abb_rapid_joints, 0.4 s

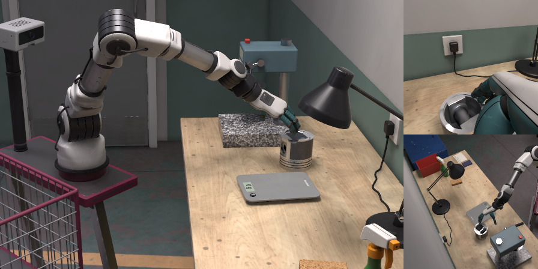R joints 111 37 73 113 94 -25 -72, 668 -591 147, 51 11 -85, 17 -99 -2, 96, tips 15 -12 123, 21 106 124, 4 106 126, -13 107 122. Camera -971 -1700 894, 70 61 -37, 66 -75 1
MoveAbsJ [110.9,37.0,73.0,113.0,93.5,-25.5,-72.3], vmax, fine, tool0;
g_MoveTo 96.0;
Set_thumb [14.7,-12.1,122.8];
Set_index [21.5,106.0,124.1];
Set_middle [3.6,106.4,125.7];
Set_ring [-12.6,106.6,121.7];

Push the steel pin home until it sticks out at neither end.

MoveAbsJ [109.4,40.8,73.5,109.4,93.9,-24.5,-93.1], vmax, fine, tool0;
Set_thumb [14.8,-11.4,123.2];
Set_index [21.4,106.0,124.3];
Set_middle [3.7,106.6,125.7];
Set_ring [-12.5,106.5,121.7];
